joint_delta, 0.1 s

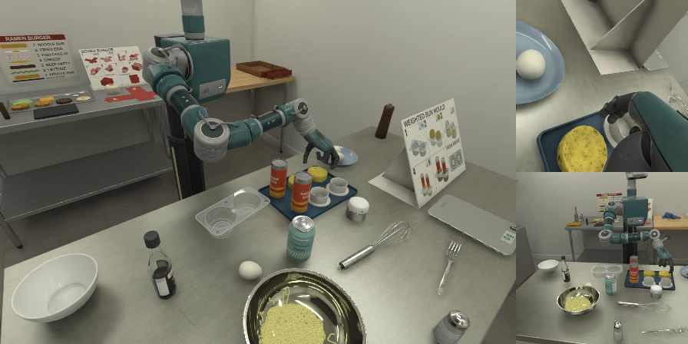R joints 65 13 -80 95 35 -75 57, 537 144 67, 0 0 -100, 91 41 0, 86, tips 15 -4 124, 24 97 125, 6 97 126, -10 40 66, -21 39 59. Torso joints 757. Base. Camera 887 -652 568, -52 65 -55, 77 64 3

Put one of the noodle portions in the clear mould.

R487498494488486514500501t500499500i500500500m500500500r500500500l500500500 B500500500
